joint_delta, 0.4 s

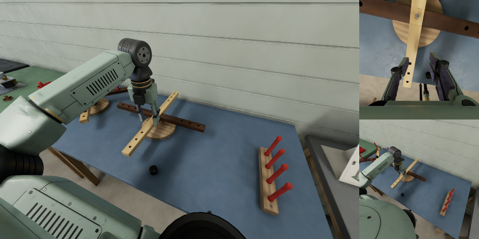R joints -100 107 70 106 68 102 -23, 550 301 151, 1 0 -100, 20 -98 0, 48. Torso joints 586. Base. Head 23 42. Camera 233 32 503, 68 29 -67, 39 -92 0

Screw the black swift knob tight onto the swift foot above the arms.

R499449453531518556426500 T501
